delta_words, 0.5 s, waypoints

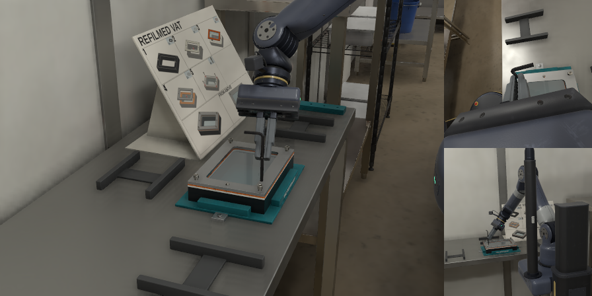R 69 408 903, -13 77 -63, -98 -1 20, 5. Base. Camera 1382, 0 40 91, 100 1 0

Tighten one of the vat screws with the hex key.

R left 2 down 4 near 4 close 5 B500500500
